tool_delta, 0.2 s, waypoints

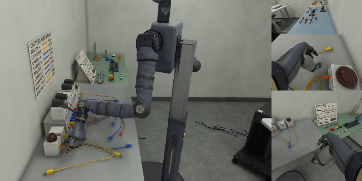R 83 535 1727, -34 85 -40, -76 0 65, 17, tips 17 24 106, 17 69 108, 6 43 74, -10 40 66, -21 39 60. L -309 704 875, -50 84 -23, -45 -2 89, 15, tips 15 -26 124, 15 -68 126, 7 -43 74, -9 -40 66, -21 -39 59. Base. Camera 776, 2 40 92, 100 -5 0

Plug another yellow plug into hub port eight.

R501501501500500500501t500500500i499500500m500500499r501500499l501500498 L531440541508508492499t500500500i500501500m500500500l500501499 B500500500
